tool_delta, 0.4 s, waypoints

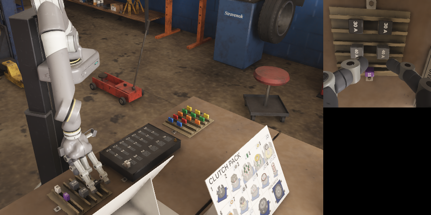R -294 868 945, 5 100 -4, 75 -6 -66, 29, tips 0 -27 176, 30 123 159, 0 25 178, -30 123 159. Base. Camera 983, 1 52 86, 100 -2 0

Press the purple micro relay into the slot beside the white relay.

R435485525500499500499t500500499i500502499m500500500r500502499 B501500500
